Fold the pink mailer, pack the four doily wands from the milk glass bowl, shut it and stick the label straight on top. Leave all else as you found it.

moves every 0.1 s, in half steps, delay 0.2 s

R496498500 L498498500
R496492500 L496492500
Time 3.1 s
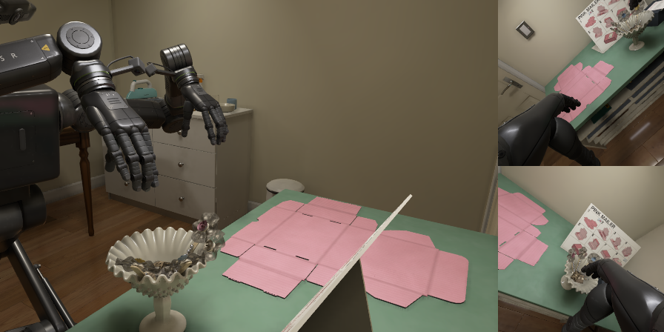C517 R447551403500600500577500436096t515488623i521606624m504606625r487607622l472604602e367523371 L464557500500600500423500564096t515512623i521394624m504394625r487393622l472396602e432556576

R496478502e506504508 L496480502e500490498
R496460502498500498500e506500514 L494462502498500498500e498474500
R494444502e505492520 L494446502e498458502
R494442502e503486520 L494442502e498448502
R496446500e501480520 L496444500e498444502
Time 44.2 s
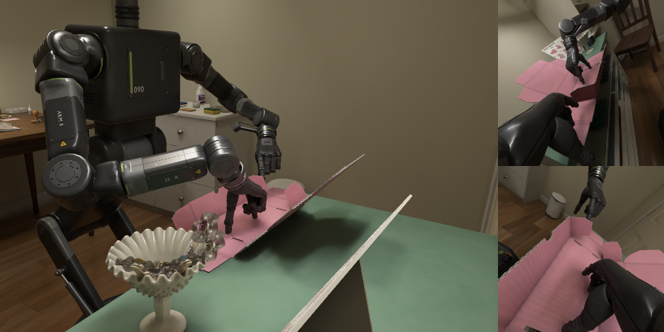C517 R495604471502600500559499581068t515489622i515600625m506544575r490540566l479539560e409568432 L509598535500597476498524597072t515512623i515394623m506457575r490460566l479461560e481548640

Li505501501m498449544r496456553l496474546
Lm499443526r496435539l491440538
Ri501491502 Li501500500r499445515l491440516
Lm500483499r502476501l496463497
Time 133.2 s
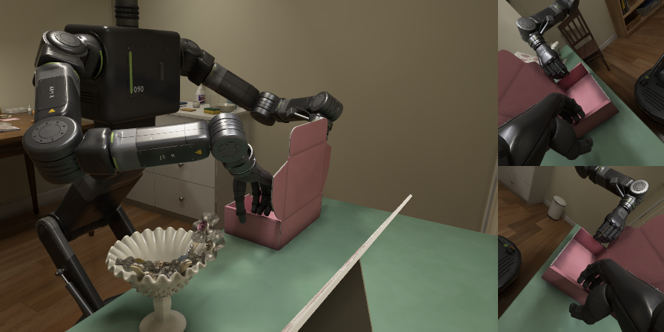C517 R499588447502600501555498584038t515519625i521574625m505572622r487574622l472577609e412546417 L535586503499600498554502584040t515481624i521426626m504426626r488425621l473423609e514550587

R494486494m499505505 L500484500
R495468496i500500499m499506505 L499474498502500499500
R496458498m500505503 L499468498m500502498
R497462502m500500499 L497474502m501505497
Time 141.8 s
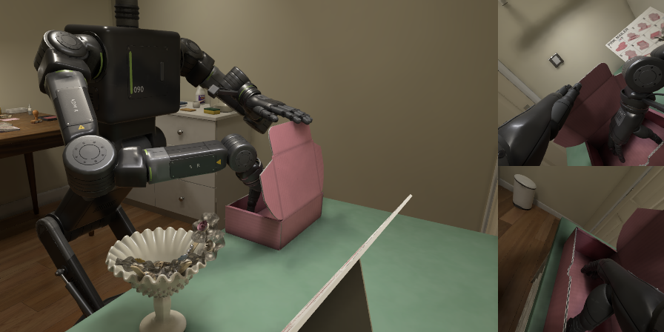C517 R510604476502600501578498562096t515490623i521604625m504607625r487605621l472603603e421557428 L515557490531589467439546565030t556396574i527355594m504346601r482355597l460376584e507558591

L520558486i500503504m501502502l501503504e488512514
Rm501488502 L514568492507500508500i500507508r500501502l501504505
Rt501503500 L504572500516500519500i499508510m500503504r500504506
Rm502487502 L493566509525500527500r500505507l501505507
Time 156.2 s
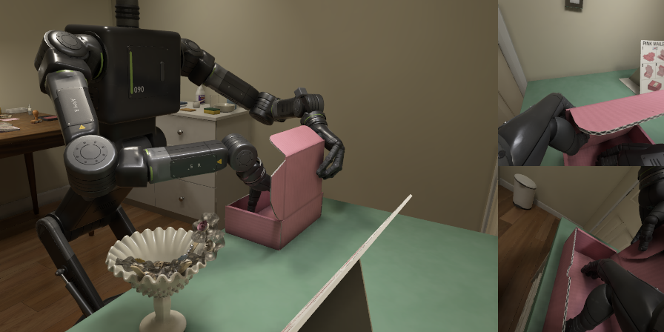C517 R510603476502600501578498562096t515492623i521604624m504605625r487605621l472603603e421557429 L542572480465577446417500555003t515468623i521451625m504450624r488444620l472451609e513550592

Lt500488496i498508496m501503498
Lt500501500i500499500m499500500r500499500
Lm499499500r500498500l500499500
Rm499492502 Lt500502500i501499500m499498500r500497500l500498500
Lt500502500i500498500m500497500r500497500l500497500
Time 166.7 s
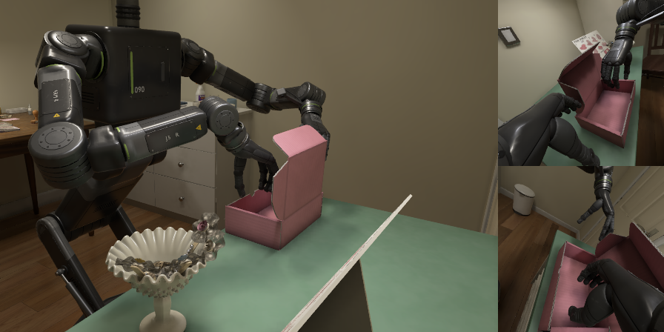C517 R499580466505600504578493562047t515516624i521577626m504579625r487579621l472584610e412549418 L534573511475594476479519596096t515509624i521398626m504397626r488396622l472401605e509544614

R460484419520514490500t500510498i499493499m500497499l500497500 L451512499506544468500
R484488430523528496500t500501500i500499500m500499500 L453514477508536474500
R506496440529542501500t500499500i500501500 L454518446512524481500
R520500448531554505500 L454520420513514487500
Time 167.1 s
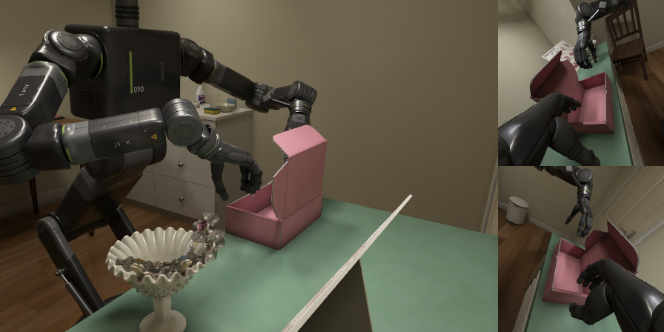C517 R490576450514598515580479557035t515523624i521572625m504574625r487575621l472577609e392545411 L525575512492598484513517598096t515511623i521396625m504396626r488396622l472399604e508544615

R528502453532560506500 L455520401516506492500
R530502454530562508500 L458520399517500494500e525512387
R530502456532562506500 L465516414514500496500
R531500458532562506500 L473516437510500497500
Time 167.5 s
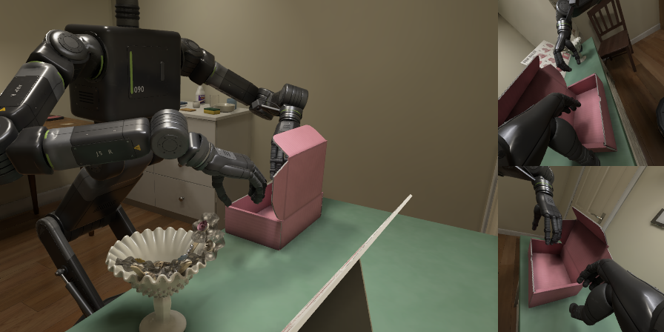C517 R494576440519594529594474521040t515519624i521574626m504575625r487575621l472577609e386546411 L517580497498600494523506597096t515511623i521396625m504396626r488396622l472399604e512547601

R529500459532562506500 L484530458
R530500461530562508500 L492550472502502499500
R529500459530562508500 L500572477500504500500
R532500460532562506500 L502584476
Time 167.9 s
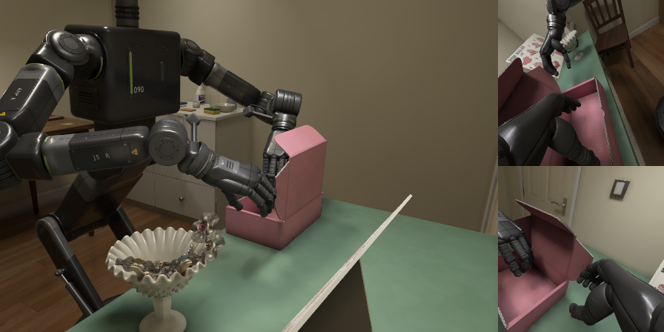C517 R499576433527588538596478482040t515519624i521574626m504575625r487575621l472577609e385548412 L513583486500600500523500597096t515511623i521396625m504396626r488396622l472399604e514549585

R531502458532562506500 L502580480499504498500
R532500460530560508500 L500566488
R542500465525548506500 L500548496
R555498471516534504500 L500536500
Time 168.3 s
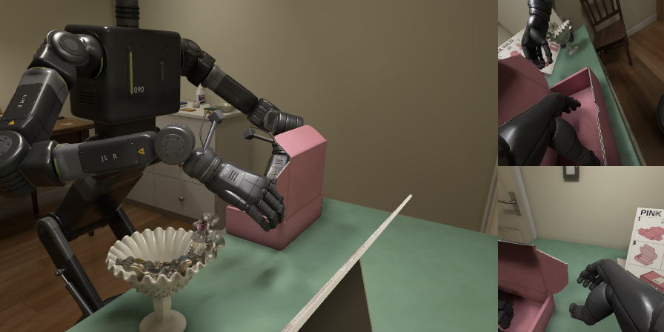C517 R507577424541581542578492438040t515519624i521574626m504575625r487575621l472577609e389553416 L513600481500600500526499597096t515511623i521396625m504396626r488396622l472399604e511555580

R560498492 L499522503500500500500
R553498515
R532500534 Lm499497501
R505500544
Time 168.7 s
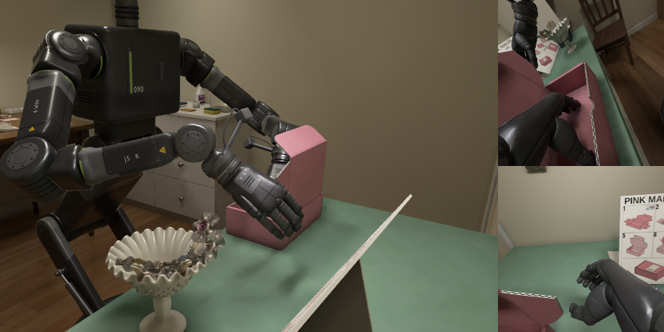C517 R517576420548578541565501424040t515519624i521574626m504575625r487575621l472577609e399557420 L513604480501600498526502596096t515511623i521396625m505397624r488396622l472399604e509557580

R477500544e480508502 Lt500499500m498497501
R460500538e463508497
R455502538e461508498 Lm498496501
R461500544
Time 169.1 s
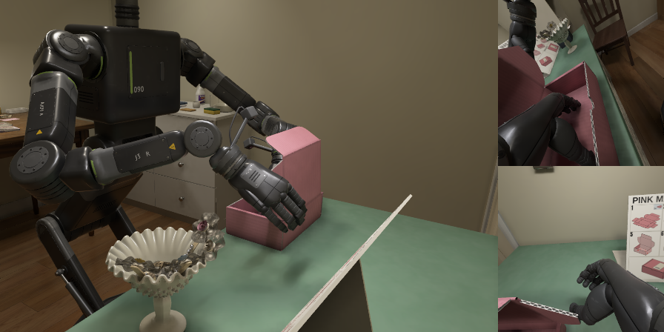C517 R517577427548578541565500424039t515520624i521574626m504575625r487575621l472577609e402559422 L513604480501600497526502596096t515511623i521396625m505397625r488396622l472399604e509557580

R479494550502494499500
R496486551502486499500t500496501 Lm498495502
R515480549502474499500
R531476547502466499500t501494501 Lt501498500
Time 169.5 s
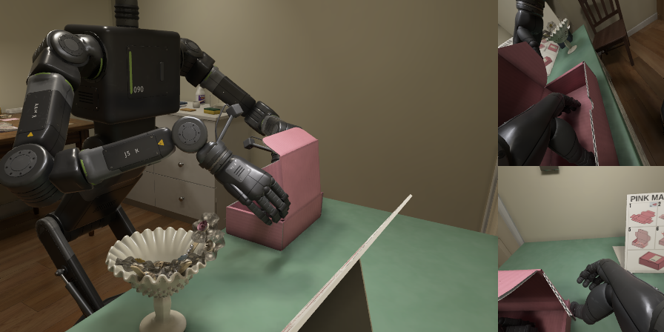C517 R511577434548578541565500424037t515522624i521574626m504575625r487575621l472577609e396561422 L513604480501600497526502596096t515511623i521396625m504397625r488396622l472399604e509557580

R542478542503464498500t502494501 Lm498494501l500498499
R543484537502468499500t503494500
R531492524502480499500t504496500 Lt501498500m498494500
Rt505498500 Lt501497501m498493500
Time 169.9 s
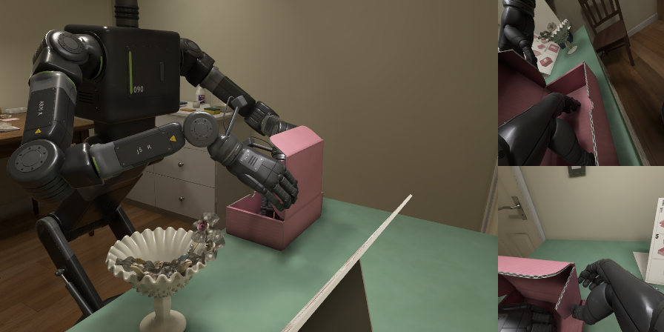C517 R516572444538577552580501440041t512518625i521574626m504575625r487575621l472577609e401558421 L513604480501600497526503596096t515510623i521396625m504397626r488396622l472398604e509557580

Rt505500500 Lt501496501
R502498499t504502500 Lt501495502
hold
Rt503503500 Lt501496501
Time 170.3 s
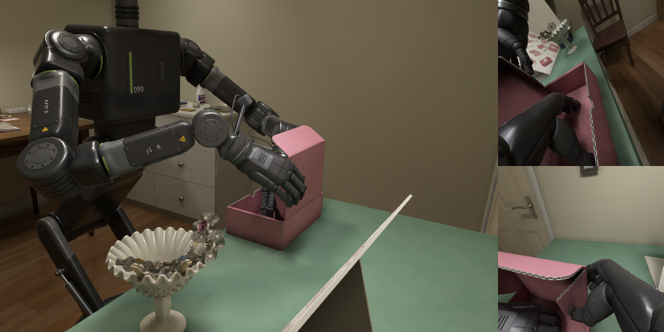C517 R518572447535576554584501445044t515515624i521574626m504575625r487575621l472577609e406557421 L513604480501600497527503596096t515510623i521396625m504396626r488396622l472397603e509557580

R503500501t501500500i500495500m500495500r500495500l500495500 Lt501497500m497493499
R505500504
R505500509t500499500i500494500m500495500r500495500l500495500
R506500510t501500500i500494500m500495500r500495500l500495500
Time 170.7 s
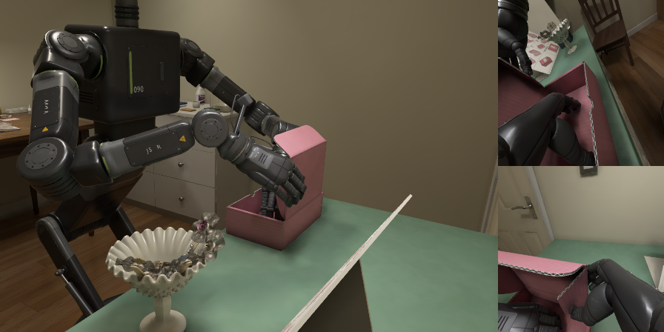C517 R518572447535576554584500445040t515517624i521572626m504572625r487572622l472574609e406557422 L513604480501600497527503596096t515509623i521396625m504395625r488396622l472397603e509557580

R504500511i500494500m500495500r500495500l500495500
R505502509i500494500m500495500r500495500l500495500 Lm499497501
R505502509i500499500m500495500r500495500l500495500 Lm499498501
R506502506m500495500r500495500l500495500
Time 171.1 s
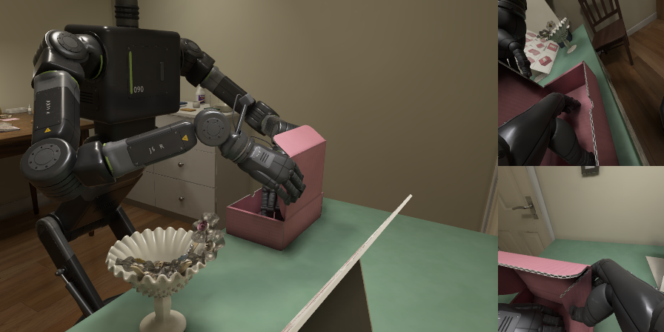C517 R519572449535576554584500445035t514516624i521565626m504566625r487566622l472568609e407558422 L513604480501600498527502596096t515509623i521396625m503393625r488396622l472397603e509557580

R508500505t502503500i500498500m500499500r500499500l500494500 Lt500497501m499499501
R509500504t502516498i500491498m500498499r500498499
R509500504t503528494i499485495m501495497r500497499 Lm499499501
R508500502t504533490i499483493m501492496r501495498 Lm500499501
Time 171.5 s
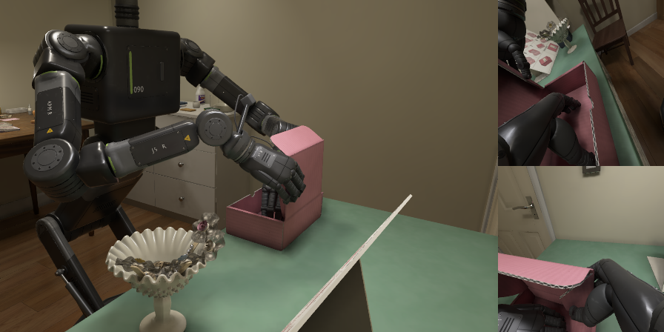C517 R520572450535576554584500445031t514517624i521563626m504563626r487563622l472561609e408558423 L513604480501600498526502596096t516509623i521396625m503394625r488396622l472397603e509557580

R508500502t503524492i499485493r501497499 Lm500500501
Rt500508498i499486495m500495499l500495500
Rm500495500 Lt499497500
R504498502t501510497i500485495m500494499 Lm499500501
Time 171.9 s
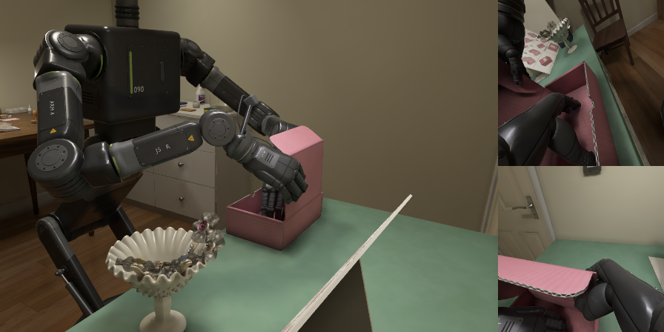C517 R522572450535576554584501445004t516538620i520555623m505557623r488559620l473560609e409558423 L513604480501600498526502596096t516509623i521396625m504394625r488396622l472397603e509557580

Rt501515494i500485493
Rt502517493i500485493r500499500 Lt499496501m500501501
Rt502521492i500482492m500492497l500498500
Ri502481492l500496500
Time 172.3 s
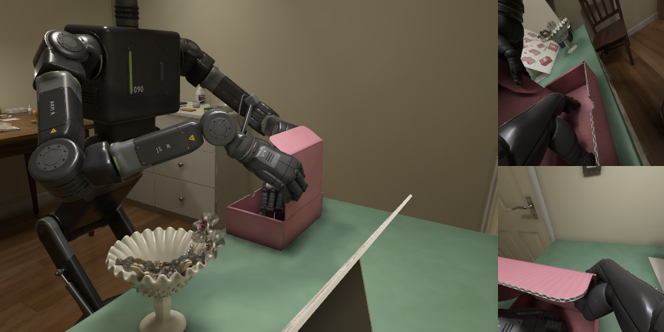C517 R522572450535576554584500445003t514536622i518553623m504555623r488559620l473555609e410558424 L513604480501600498526502596096t515509623i521396625m504394625r488396622l472397603e509557580

Rm500491497l500496500 Lm500501501
R502502503t503522492i500481492r500499500l500497500 Lm500502501
hold
Lm500502502
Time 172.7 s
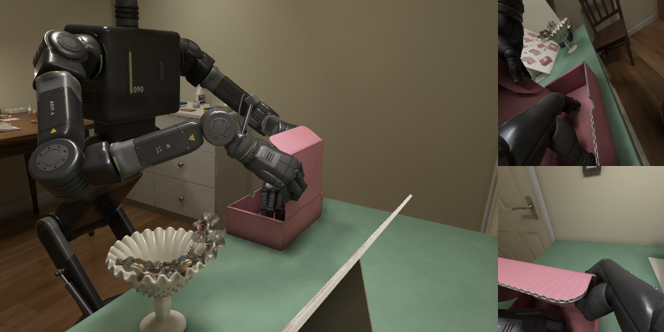C517 R522572450535576554583500445002t514535622i521552624m504553624r488558620l473551609e410558424 L513604480501600498526502597096t515510623i521396625m504395625r488396622l472397603e509557580

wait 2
Rt502523490m501491495
Rt501513496i501489496m501495498
Rt500501500i500499500m500499500
Rt500499500i500501500m500501500r500501500l500501500 Lm500502501
Rt500499500i499502500m500502500r500502500l500502500
Rt500498499i499502499m500502499r500503500l500503500 Lm500503501
Rt501498500i499502500m500503500r500504500
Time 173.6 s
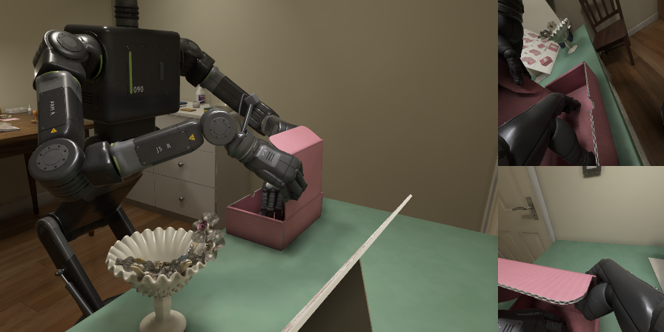C517 R522572450535576554584500445006t513533623i519553625m504554625r488558620l473551609e410558424 L513604480501600497526502597096t515509623i521396625m504395625r488396622l472397603e509557580

Rt501492500i500512499m500511500r500509501l500511500 Lt499497500
Rt502486501i501515499m500513500r500514501l501525499
Rt503482501i502521499m500516501r499514501l502528498 Lm501504502
Rt503485501i502512501r499508501l500514499 Lt499497501
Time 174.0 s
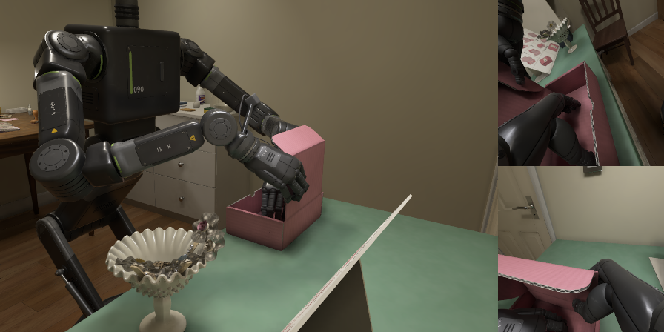C517 R522572450535576554584501445019t513527623i519560625m504562624r488565621l472558609e410558424 L513604480501600498526502597096t515509623i521396625m504394625r488396622l472397603e509557580

Rt502490500i501505501r500502500l500503500
Lm500505502
Rt501499500l500499501
Rt501502500
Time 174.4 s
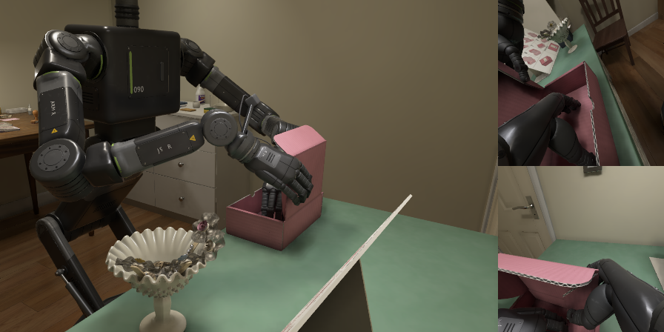C517 R522572450535576554584501445050t516510624i521576625m504574625r487575622l473578608e410558424 L513604480501600497526502597096t515509623i521396625m504395625r488396622l472397603e509557580

R499498498t501504501
R494498494t501505501
R489498490t501506501
R486500488t500506500
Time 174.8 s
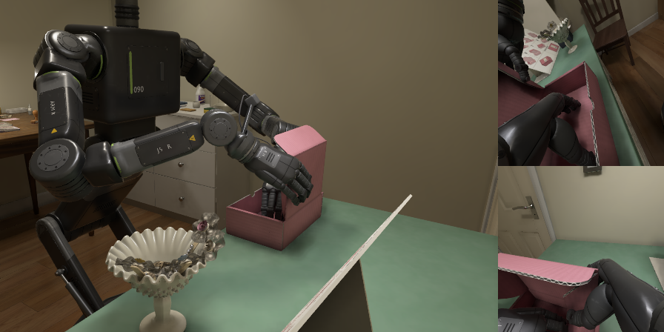C517 R522572450535576554584501445050t516510624i521575625m504575625r488575621l473577609e410558424 L513604480501600497526502597096t515509623i521396625m504395625r488396622l472397603e509557580

R480498482t500506500 Lt499497500
R470496474 Lm501505502
R462492464t499504499
R455492460500496500500t499501500e450478472 L499518505
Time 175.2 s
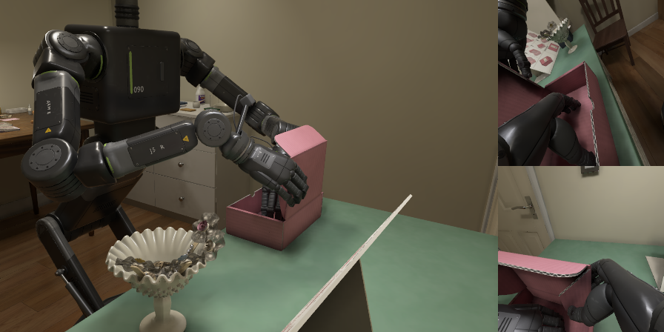C517 R519572448535576554584501445044t516515625i521575625m504575625r488575621l473577609e407558422 L513604480501600497526502597096t515509623i521396625m504395625r488396622l472397603e509557580

R444490454500488500500 Lt499497501
R433484447498476501500t499500500 Lt499496501m500506501
R436480452500474500500t500502500
R461486470500482500500 Lt499496501
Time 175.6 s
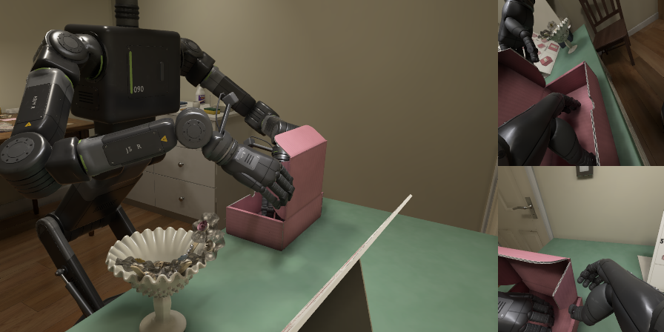C517 R509570440533577555586500449043t515517625i521575625m504575625r488575621l473577609e398554417 L513604480501600497526502597096t515509623i521396625m504395625r488396622l472397603e509557580

hold
hold
hold
Lt499496500
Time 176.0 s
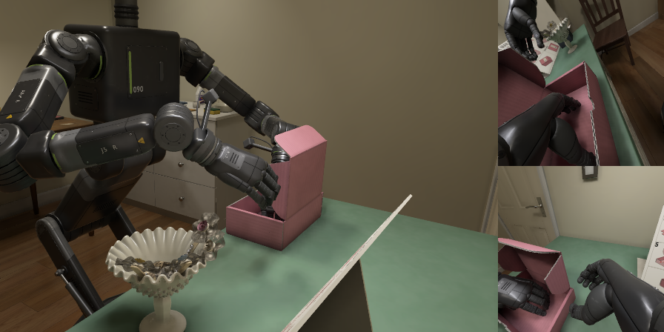C517 R502568435527577558591500458041t515519624i520575625m504575625r488575621l473577609e390550413 L513604480501600497526502597096t515510623i521396625m504396625r488396622l472397603e509557580

Lm500505502
R503500501
Lt500496501
hold
hold
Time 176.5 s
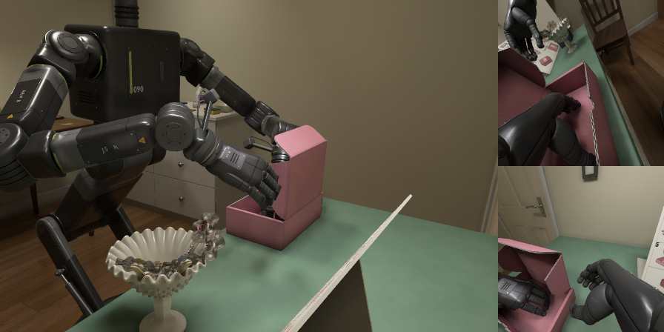C517 R502568435527577558591500458040t515519624i520575625m504575625r488575621l473577609e390550414 L513604480501600498526502597096t515509623i521396625m504395625r488396622l472397603e509557580

R503500501
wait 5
Lm501506502
hold
hold
hold
Lt500496501
hold
hold
Lm500505502
Lt500497501
hold
hold
hold
Rt500499500i501501500m500499500
Rt500494501i500508502m500492497r500496499l500499500
Rt499483501i497519501m501475479r500482489l502486497
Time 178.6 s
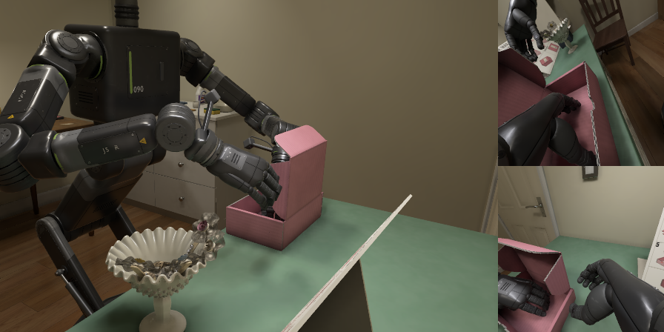C517 R503569435527577558591500458040t515519624i521575625m504575625r488575621l473577609e391550414 L513604480501600497526502597096t515509624i521396625m504396626r488396622l472397603e509557580

Rt500474500i495523500m502473463r501469470l505469484 Lt501498500
Rt500475498i495519498m502480458r502470456l506463462
Ri497513497m501493474r502485459l504478458
Rm501498486r501496478l501494470 Lm500505501
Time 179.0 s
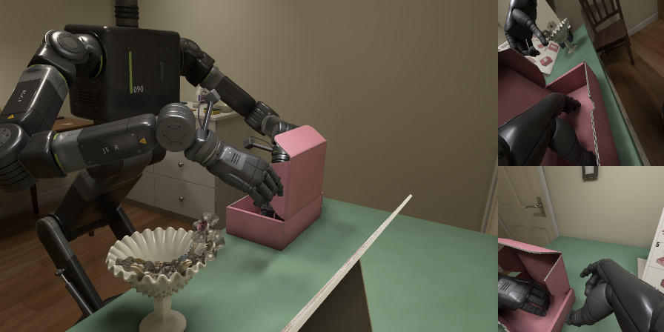C517 R503569435527577558591500458059t515498626i517597626m505547596r489548601l476553600e391550414 L513604480501600497526502596096t515509623i521396625m504396626r488396622l472397603e509557580

Rm500499494l500501486
Rm500500496r500500498
Rr500501496l500500497
hold
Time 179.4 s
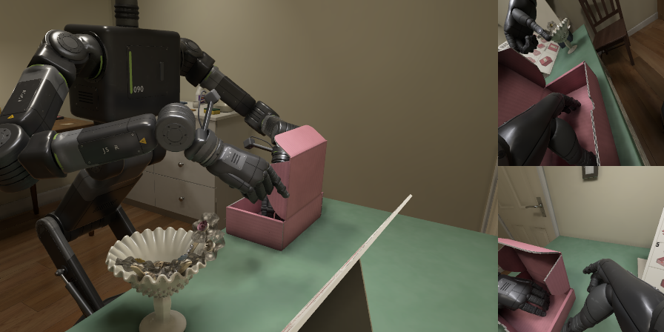C517 R503569435527577558591500458071t515488623i515605624m506543575r490539570l479539562e391550414 L513604480501600497526502596096t515508623i521396625m504395625r488396622l472397603e509557580

Rr500500498
R500500500t500504501i500499500 Lt500496502i500501500r500501500l500501500
R490496487499504503500t500511502i500494502 L498496504t500488502i500507501m500508501r500507500l500505503
R476490468496512505500t500516501i500489501 L497468502505498501500t500484501i500512500m500513500r500512500l500507504
R467482452494516506500t500514500i500485501 L490430503t500488500i500513500r500512500l500505503
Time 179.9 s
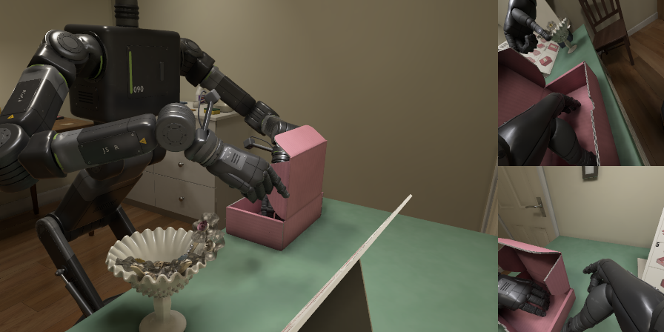C517 R503569435527577558591500458071t515489623i515605624m506544574r490540566l478539560e391550414 L513604480501600498526502596096t515509623i521396625m504396625r488396622l472398603e509557580

R462480448493518504500t500510500i500488500 L485398507t500492499i500511500m500510500r500512500l500507503
R461482451495518503500t500510500i500489500 L480392526498498501500t500491499i500511500m500511500r500512500l500509503
R461482451494518506500t500513500i500488500 L486400546496496500500t500487500i500512500m500512500r500512500l500510502
R461484451494518506500t500514500i500488500 L494414571490494503500t500494500i500511500m500512500r500511500l500511501
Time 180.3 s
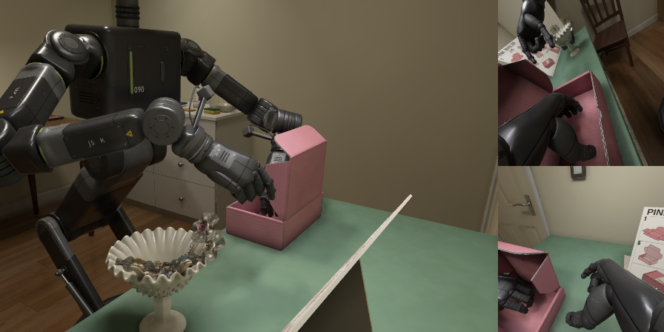C517 R498567427529579554587502450046t515506624i515590625m506544574r490540566l478539559e385546411 L512593480500600500525500597068t515494625i521411625m504409625r488410622l472405607e512553580

R463482450494518506500t500510500i500488500 L504428591486492504500t500497500i500505500m500505500r500505500l500511500
R464482452494518506500t500509500i500488500 L514440604484488505500t500498500i500504500m500505500r500504500l500504500e491470625
R463482450494518506500t500508500i500488500 L525444607481484504500m500503500l500504500
R461482451494518506500t500510500i499494500 L539448600481480504500t500499500m500501500
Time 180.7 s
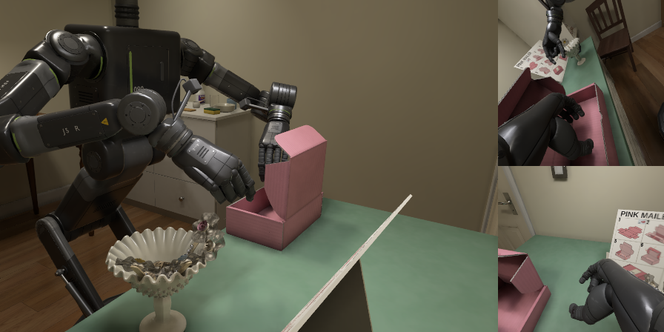C517 R491564418532582548581502441027t515519625i515577626m506544574r490540566l478539559e378542410 L510578489500600495523505597046t515484624i521423625m504422625r488423622l472418609e514548592

R460484449494518506500t500504500i500494500 L555452595482476501500t501486498i500508499m500504499
R463484450494516506500t500504500 L565454589484474500500t499500500i500501500m500501500
R465484449494516506500t501504498i501492498r500500499 L573456587484472500500t499501500i500498500
R465482449493518504500t500501500i500498500r500501500 L572460580484472500500
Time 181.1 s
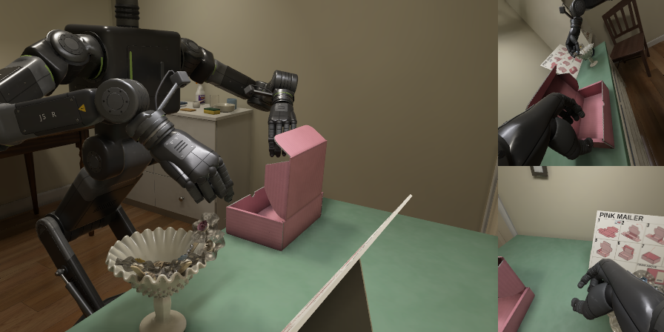C517 R483561406535585540572503431010t515530625i515565626m506544574r490540566l478539559e371536408 L517566510499598482509518598038t516480624i521427625m504425625r488425622l472423609e509541616

R462482448493518504500t500501500 L566464575485472502500
R462484448494518506500 L545474552489482502500
R464484447496518505500 L523486526
R465484449494518506500 L506498506500498500500
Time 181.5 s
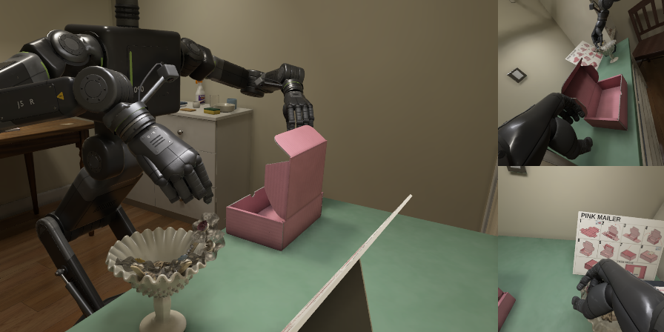C517 R477558396537587532564502423006t515532624i516561626m506544574r490541566l478539559e366531408 L530558525503596471491529595039t515480624i521426625m504426625r488425622l472423609e501531633

R466486451494518506500r500499500
R471490456496516505500
R476498463495512503500
R486510476497508502500
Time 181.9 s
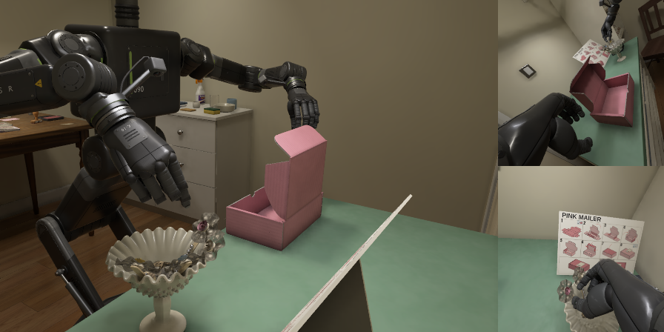C517 R470555386537590525554501416006t515532624i516562626m506544574r490541566l478539559e362527408 L533557528504595470487531594040t515481624i521425625m504426625r488425622l472423609e499528636

R494522490
R503530498
R507534503500502500500
R508536505
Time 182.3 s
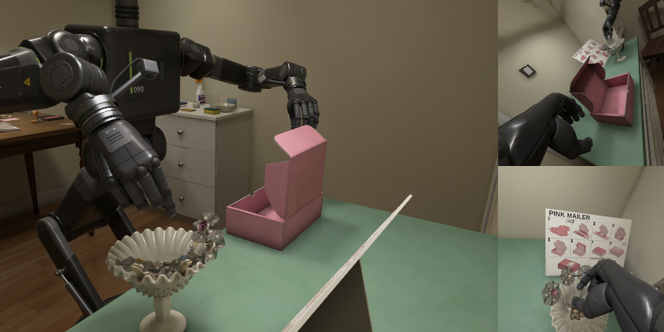C517 R466557381537591521549500413006t515532624i516562626m506544574r490540566l478539559e360525408 L533557528504595470487530594040t515481624i521425625m504426625r488425622l472423609e500528636

R508536505
R505528504 L500498500
hold
hold
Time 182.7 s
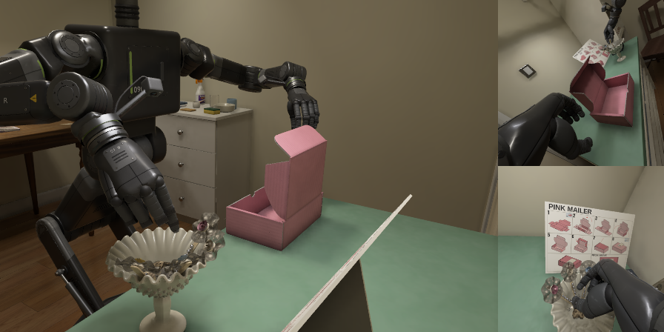C517 R468564381537590521548500412006t515532624i516562626m506544574r490540566l478539559e360528409 L533557528504595470487530594040t515481624i521425625m504426625r488425622l472423609e500528636

hold
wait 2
R500496500 L499500503
hold
L499500503
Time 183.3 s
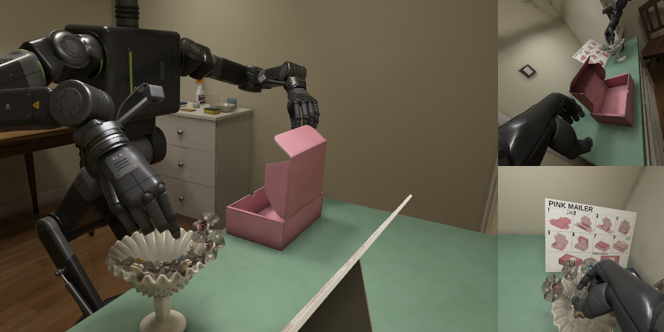C517 R468565381537591521548500412006t515532624i516562626m506544574r490540566l478539559e361529409 L533557528504595470487530594040t515481624i521425625m504426625r488425622l472423609e500528636

hold
hold
R503516501500494500500
R505532501500486500500
R507546500500482500500e505510501
